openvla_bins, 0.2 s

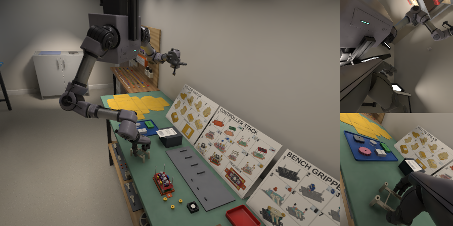R -165 214 1099, -6 89 45, 57 -34 75, 49, tips 15 14 125, 23 78 125, 5 78 126, -11 40 66, -27 38 60. L 51 -328 1239, 51 24 -82, 80 22 56, 96, tips 15 12 123, 26 -105 124, 5 -106 125, -16 -106 122, -40 -102 103. Base. Camera 727, 7 -89 -44

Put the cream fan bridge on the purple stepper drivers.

128 128 128 128 128 128 90 129 128 128 128 129 128 128 128 128 128 128 128 128 128 128 128 128 128 128 128 128 255 128 128 128 128 128 128 128 128 128 128 128 128 128 128 128 128 128 128
